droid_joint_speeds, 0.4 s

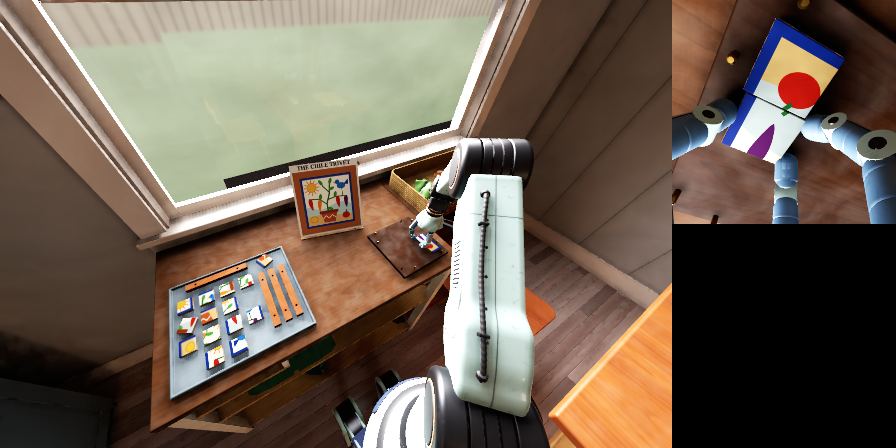R joints 44 46 84 12 45 -144, 389 -400 32, 1 3 -100, -2 100 3, 44, tips 0 -45 146, 18 13 148, -19 13 148. Torso joints 248. Base. Camera 45 172 717, 61 -33 -72, -48 -88 0

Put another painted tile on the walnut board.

[0.00, 0.00, 0.00, 0.00, 0.00, 0.00, 0.64, 0.000, -0.032, 0.004, 0.008, 0.004, 0.001, -0.010, 0.003, 0.003, 0.000, 0.000, 0.000, 0.000]
